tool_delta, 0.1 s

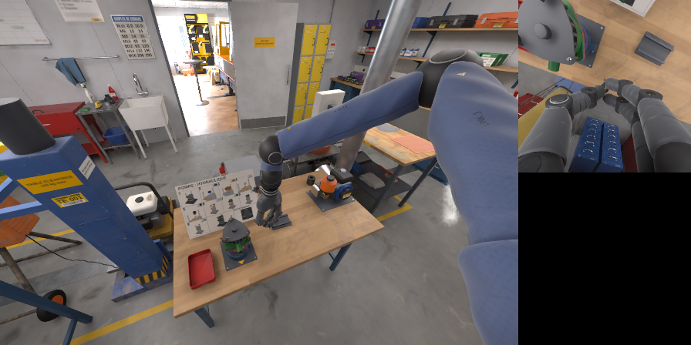R 35 639 440, -2 100 -5, 78 4 62, 0, tips 0 -10 176, 15 9 177, -15 9 178. Base. Camera 883, 0 63 77, 100 0 0

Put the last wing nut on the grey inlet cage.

R515455497501500470500t500513494i500491496m500489495 B500500500
